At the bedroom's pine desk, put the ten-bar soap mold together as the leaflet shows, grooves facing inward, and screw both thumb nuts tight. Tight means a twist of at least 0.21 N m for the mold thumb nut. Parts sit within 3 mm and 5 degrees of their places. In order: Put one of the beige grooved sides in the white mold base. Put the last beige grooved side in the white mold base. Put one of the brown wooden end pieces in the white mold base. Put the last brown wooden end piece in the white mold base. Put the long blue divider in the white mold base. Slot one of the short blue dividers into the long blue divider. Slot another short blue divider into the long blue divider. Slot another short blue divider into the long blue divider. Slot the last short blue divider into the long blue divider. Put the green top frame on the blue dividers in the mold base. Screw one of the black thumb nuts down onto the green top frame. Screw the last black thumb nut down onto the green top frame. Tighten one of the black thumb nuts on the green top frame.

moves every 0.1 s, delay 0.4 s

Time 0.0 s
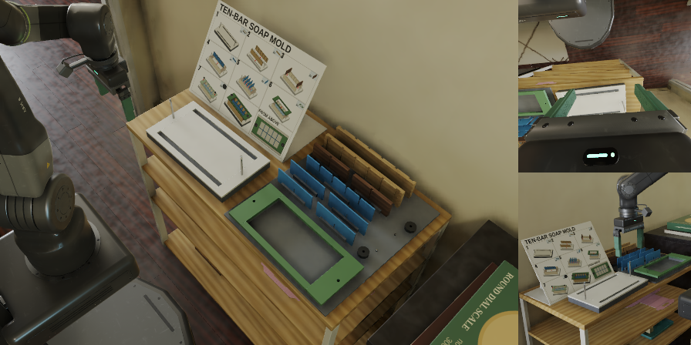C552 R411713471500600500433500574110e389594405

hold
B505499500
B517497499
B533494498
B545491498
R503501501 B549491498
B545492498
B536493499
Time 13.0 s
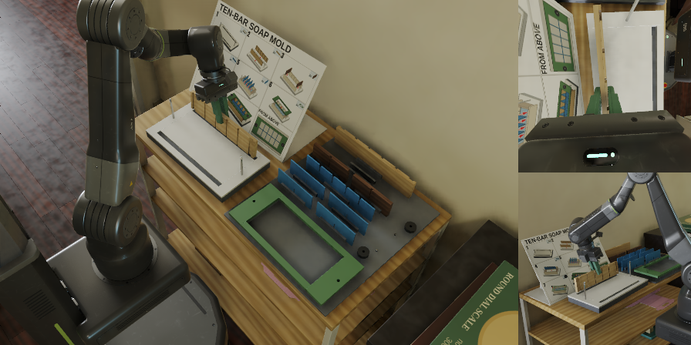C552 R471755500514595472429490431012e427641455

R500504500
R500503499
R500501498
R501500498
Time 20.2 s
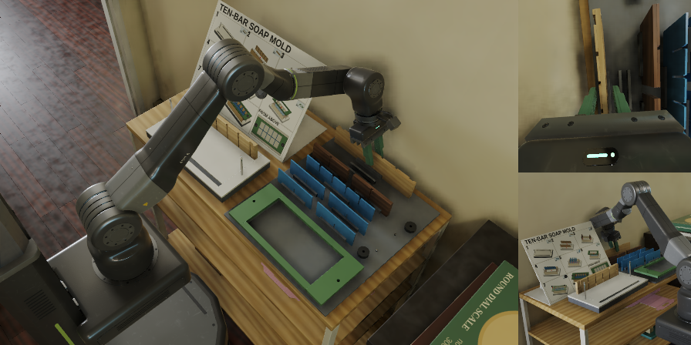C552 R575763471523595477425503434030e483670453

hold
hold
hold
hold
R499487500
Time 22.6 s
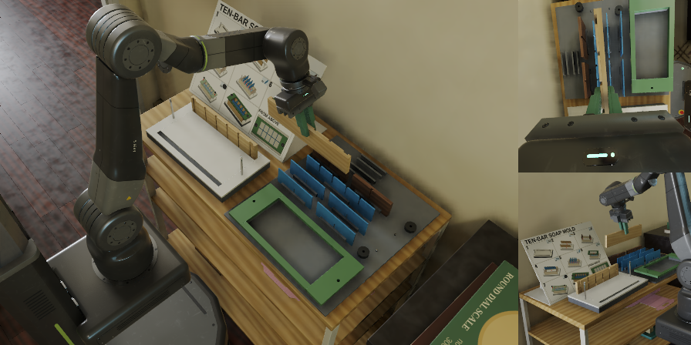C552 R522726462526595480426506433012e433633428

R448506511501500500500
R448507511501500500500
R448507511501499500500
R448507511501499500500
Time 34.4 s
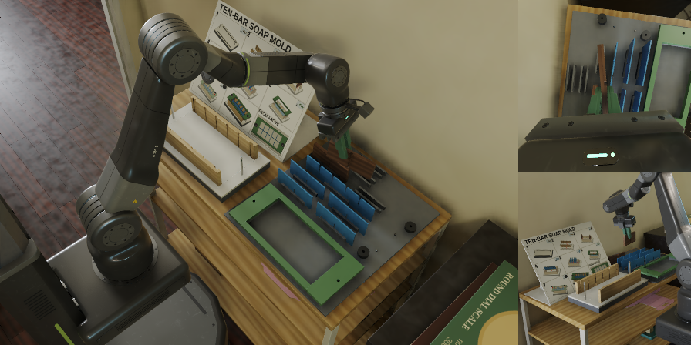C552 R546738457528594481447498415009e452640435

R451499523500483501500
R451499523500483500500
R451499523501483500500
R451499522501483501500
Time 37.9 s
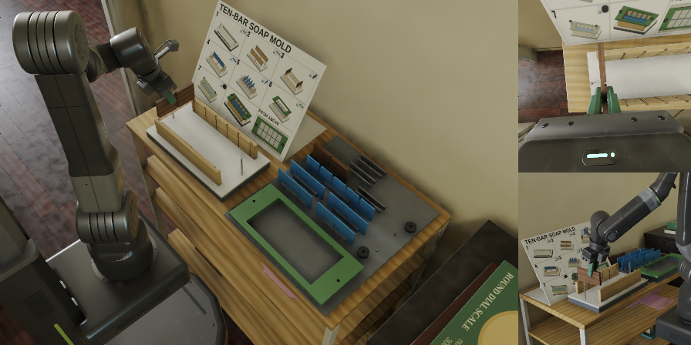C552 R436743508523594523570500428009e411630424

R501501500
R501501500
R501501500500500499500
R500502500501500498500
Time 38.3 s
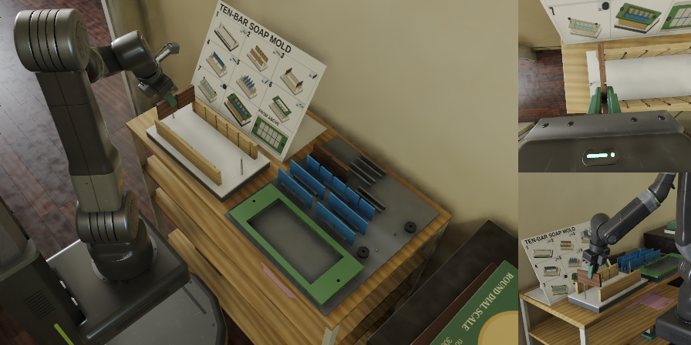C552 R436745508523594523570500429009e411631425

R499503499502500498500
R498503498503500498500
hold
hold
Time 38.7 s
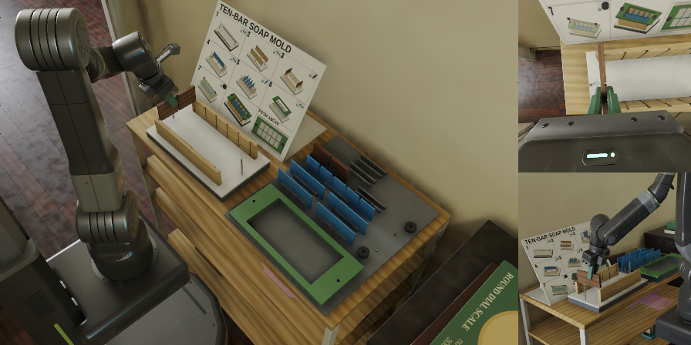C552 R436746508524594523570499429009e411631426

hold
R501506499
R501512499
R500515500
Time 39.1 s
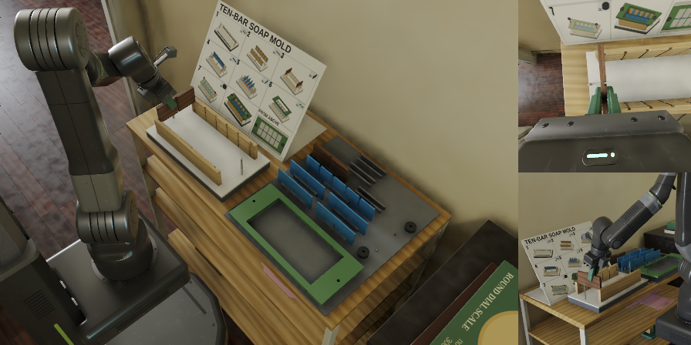C552 R435747508526593526570500429009e411631426

R500514500
R500514499
R500515499
R500513500
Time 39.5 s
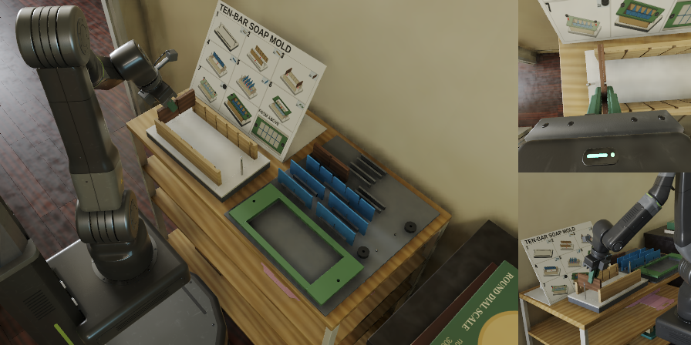C552 R435751508526593526570500429009e410631429

R500511500
R500506499
hold
hold
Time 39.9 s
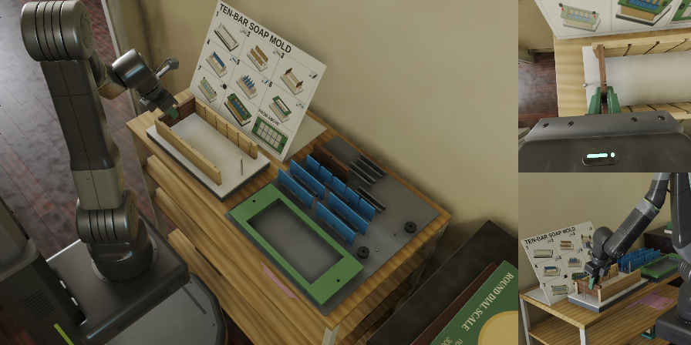C552 R435757508526593526570500429009e410633435

R501501499500500500515
R501501499500500500513
hold
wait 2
R500500500
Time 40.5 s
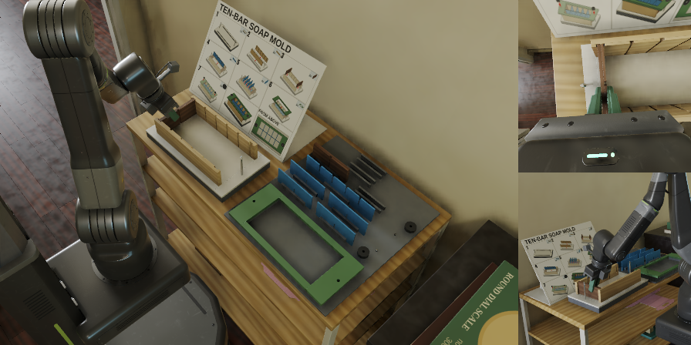C552 R435759508526593526570500429009e410633436

hold
hold
hold
R501488500
R503476499500501500500
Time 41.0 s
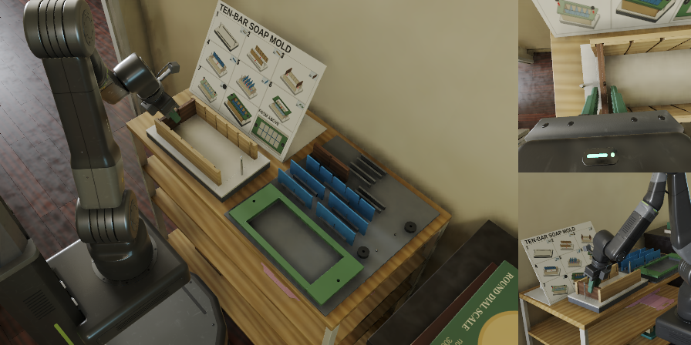C552 R435759508526593526570500429022e410633437

R511470495501505503500
R519470493502509505500
R524477491502511506500
R527486489501512507505
R534492488501513507500
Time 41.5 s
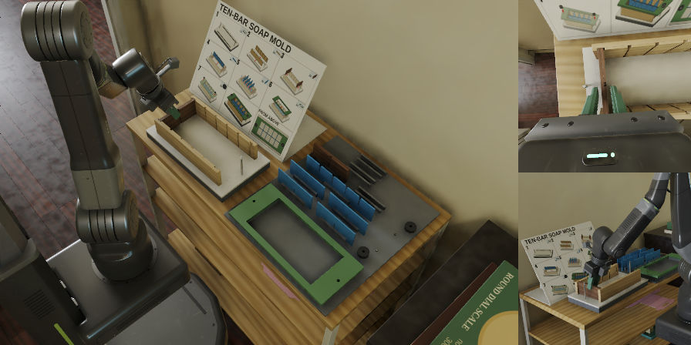C552 R436753508526593526569501428022e411631429

R539496486501515508500
R541499484500516508500
R541500485500516508500
R541501485500517508500
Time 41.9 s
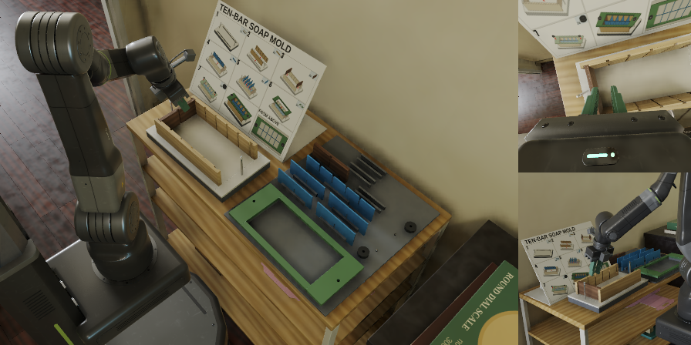C552 R448744504521595524555509417022e414630422

R542502484499517508500
R542502484499516508500
R542503484500516508500
R542503484500516507500
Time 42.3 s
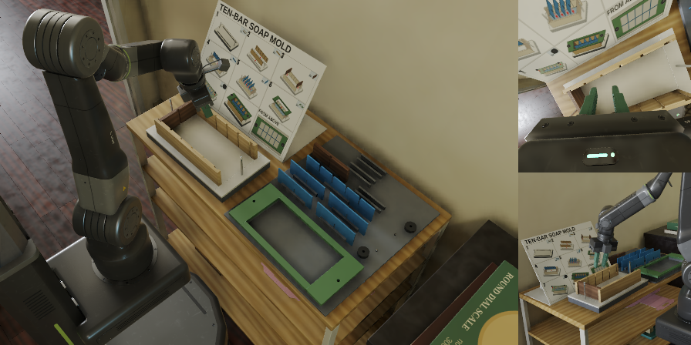C552 R463743498514597521535515408027e417630423

R542503485499516507500
R542503485499516508500
R542504485499517508500
R542504484500517508500
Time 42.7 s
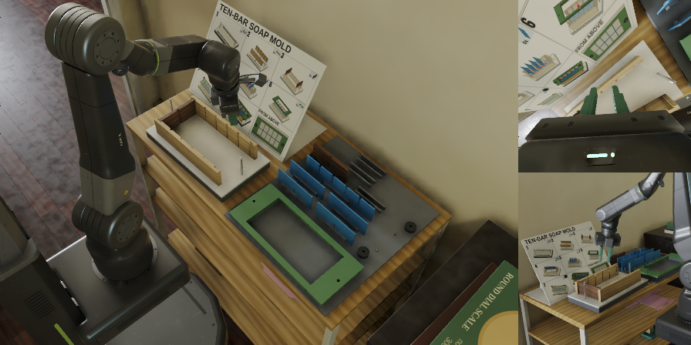C552 R484745490506598518506518402027e428632429

R542503484500516508500
R542503485500516508500
R541504486499516508500
R541504485499516508500
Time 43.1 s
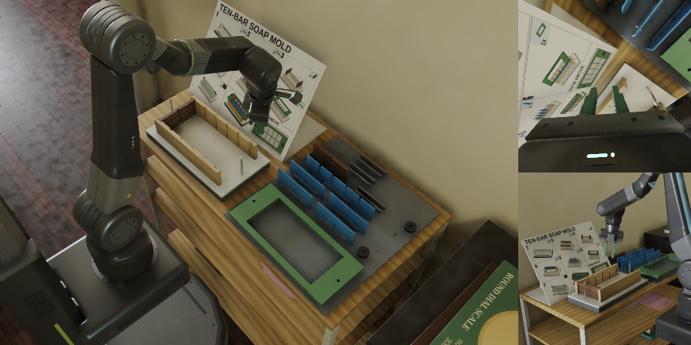C552 R503746484498599517479516404027e441636434

R541503485500516508500
R541504485500516508500
R540506486500516508500
R537508487500514507500
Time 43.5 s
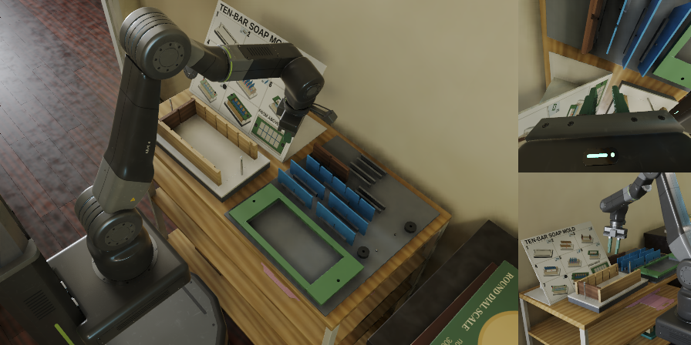C552 R522748478489598518454511412027e457643436

R531510489500512505500
R520512493500508504500
R511513496500505502500
R504509498
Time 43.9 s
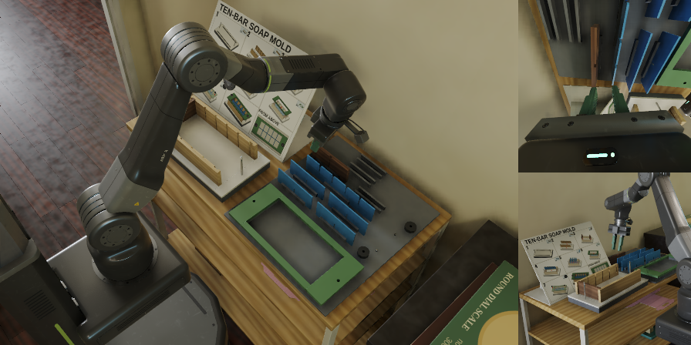C552 R540751471481596522433504426027e473652437

R500502500
hold
hold
hold
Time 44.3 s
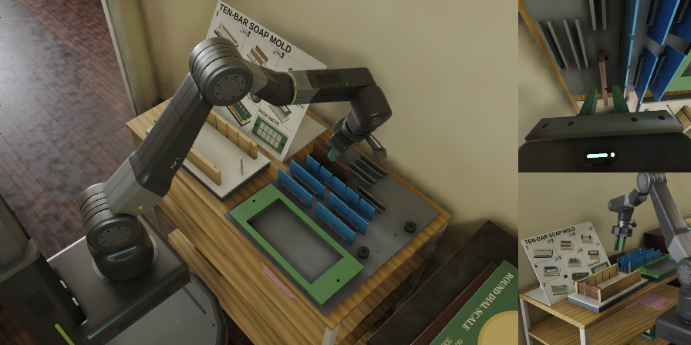C552 R548756469479595524425500434027e479658436

hold
R498499500
R497499501
hold
R499499500
hold
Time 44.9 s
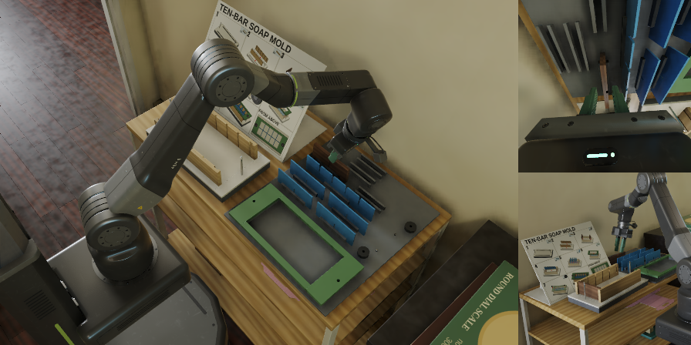C552 R548756469479595524425500434027e479658437

hold
R499509499
R499518499
R499519499
R499514500500500500500
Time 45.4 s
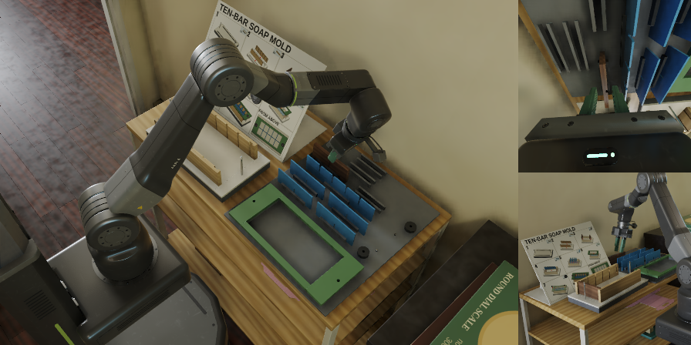C552 R548756469479595524425500434027e479657437

R499507500
hold
hold
R499499500500501500473
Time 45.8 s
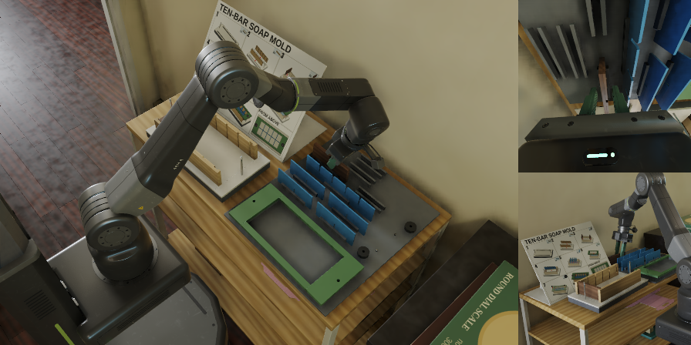C552 R548764469479595524425500434027e482660438

hold
R499499500500500500500
hold
hold
hold
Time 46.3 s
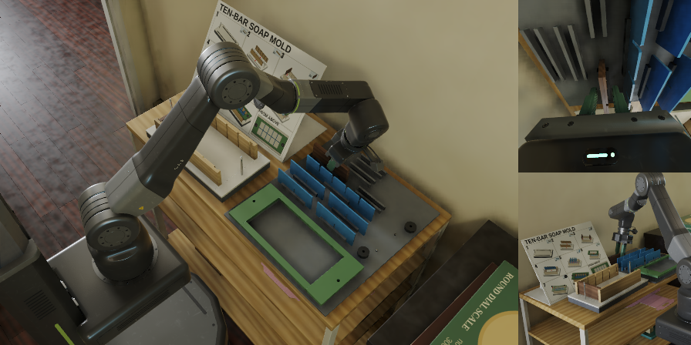C552 R548764469479595524425500434027e482660438

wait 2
R499488500
R499475499
R494466498500503500500
R488464497499506500500
R479468495499510500500
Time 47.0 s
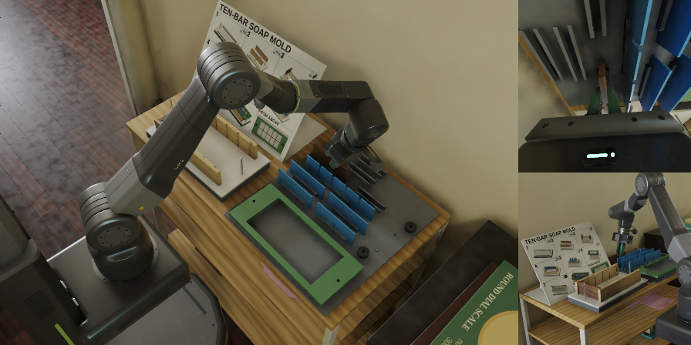C552 R548764469479595524425500434009e481660437

R472474494499515500500
R468480492499517500500
R467485491499518500500
R467489491498518500500
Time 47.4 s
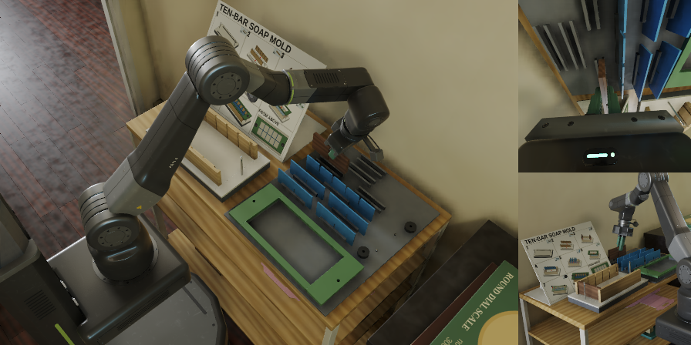C552 R545750468481595524421500439009e472651434

R467490492498518500500
R467490492499518500500
R467490491499518500500
R467490490498517500500
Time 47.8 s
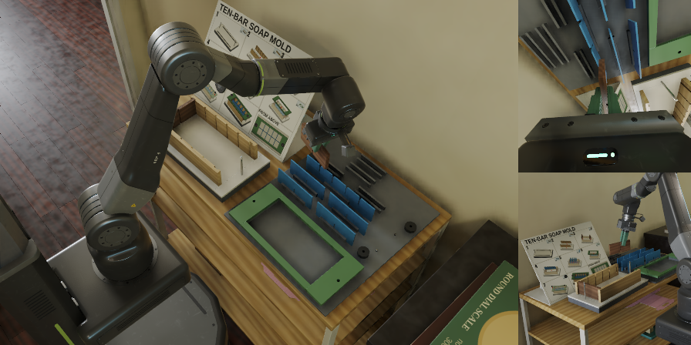C552 R531742464488595527407499462009e456641428

R467491491498517500500
R467491492499518500500
R468492492499518500500
R468492493499518500500
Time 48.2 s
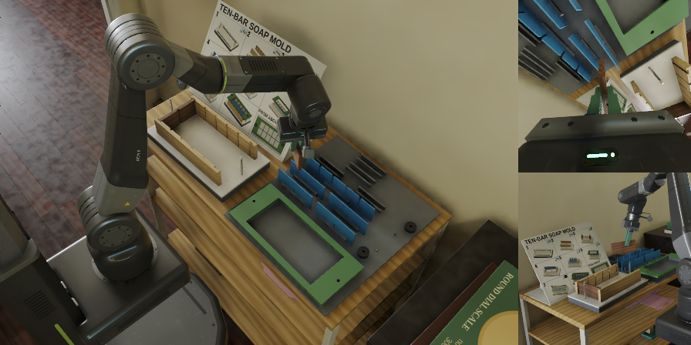C552 R517738460496596528401499489009e440634422

R469493495499518500500
R469494496499518500500
R470495498499518500500
R471497500500518500500
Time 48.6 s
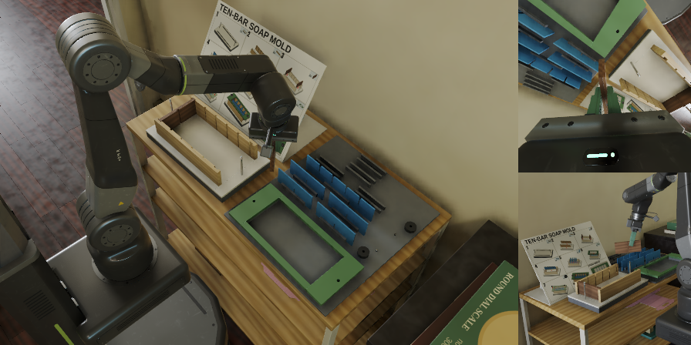C552 R504735457503597526401499513009e427630416

R474499504500517500500
R478502510501516500500
R482507516502515499500
R486512518502514499500
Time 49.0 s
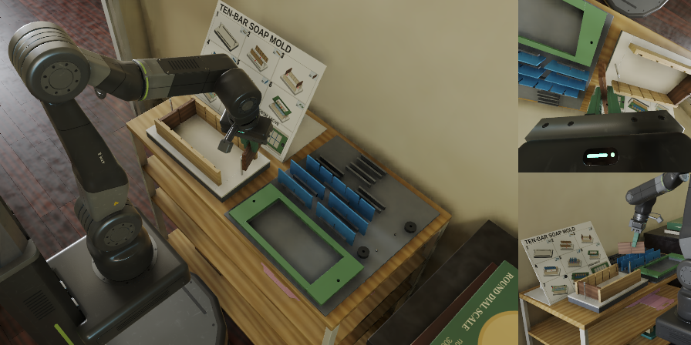C552 R489732455511597522410500544009e410629405

R488516518502512500500
R492518512501508500500
R497517506501504500500
R499510502
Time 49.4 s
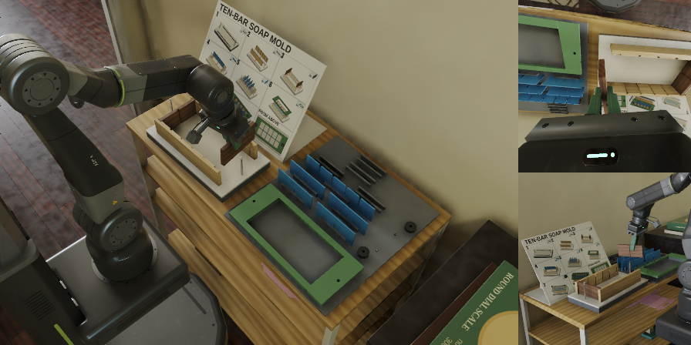C552 R480734460517596520423501564009e407629402

hold
hold
hold
hold
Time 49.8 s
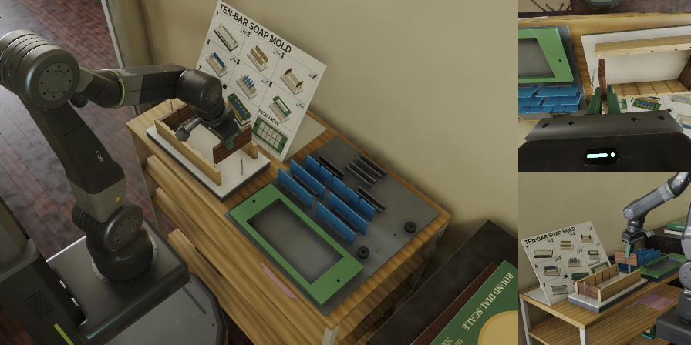C552 R477742465520596519430500572009e411629405

hold
R501500500
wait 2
R500500499
hold
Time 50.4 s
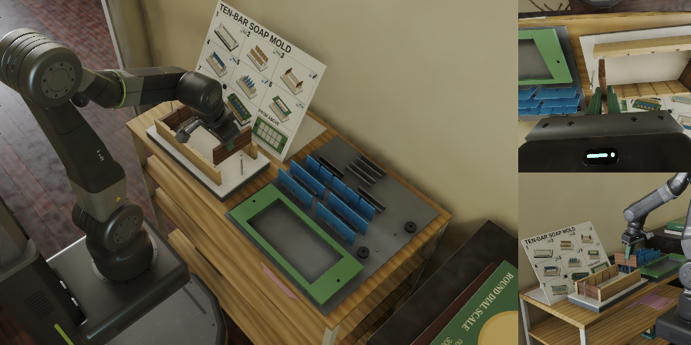C552 R477742465520596520430499572009e411629406

hold
R500502500
R500505500
R500506500
R500505500
R501503501
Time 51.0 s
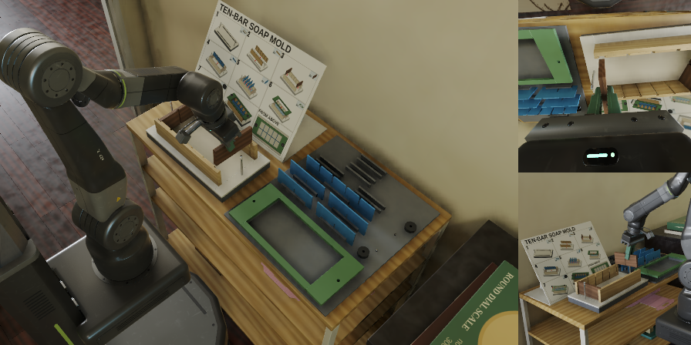C552 R477743465519596520430499572009e411629406

R501502501
R501501501
R501501501
R500501500500500499500
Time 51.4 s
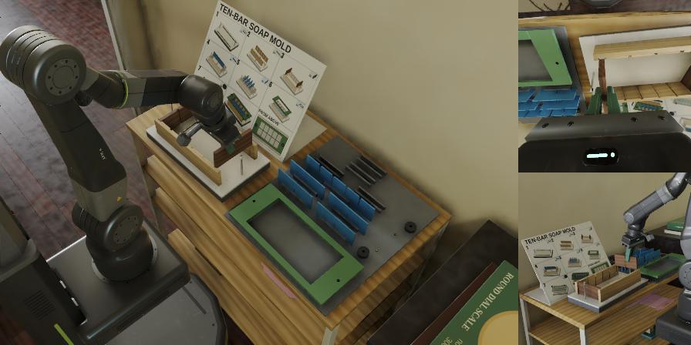C552 R478745465519596520430500571009e412629407

R499502500501500498500
R499503499502500498500
R499503498502500498500
hold
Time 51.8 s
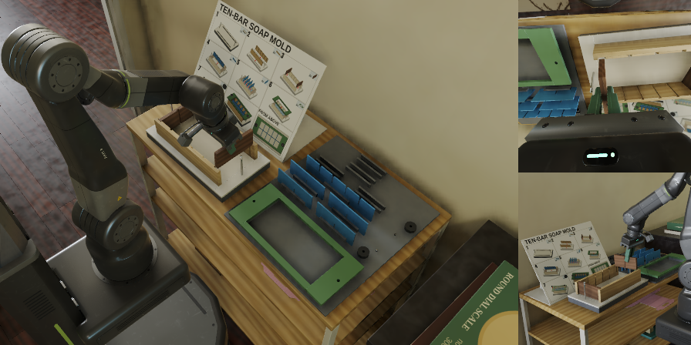C552 R478746465520596520430500571009e413629408

hold
hold
R500506500
R500513500
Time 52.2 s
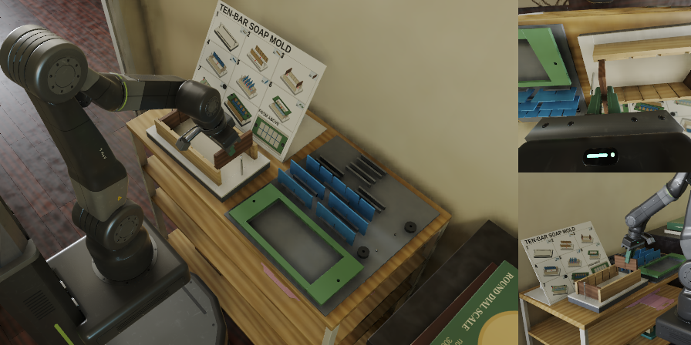C552 R478747465522595522430500572009e412629408

R500515500
R500515500501500499500
R499515500
R499514500
R500513499
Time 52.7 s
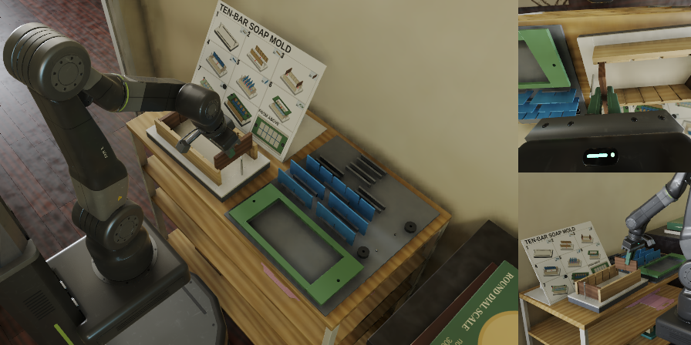C552 R478750465522595522430500572009e415629411

R500511499
R500506500
hold
hold
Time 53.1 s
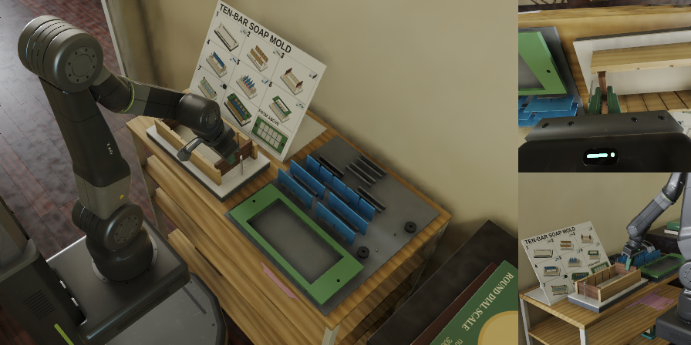C552 R477757465523595523430500572009e419630417

R499501500500500500514
R499501500500500500513
hold
hold
hold
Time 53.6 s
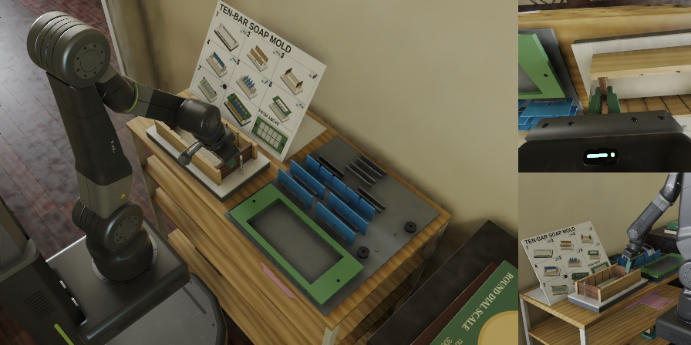C552 R478759465523595523430500572009e420630418

hold
hold
hold
R500489499
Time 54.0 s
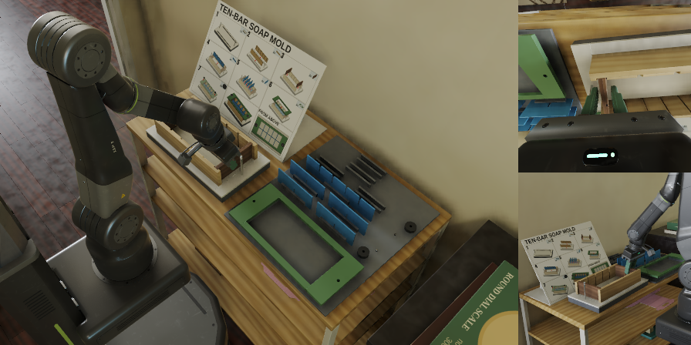C552 R477759465523595523430500572022e420630418

R499478496499499500500
R493473488497495499500
R489474482494491498500
R488479478493489498500
R491485479493488498497
R500490482492487499500
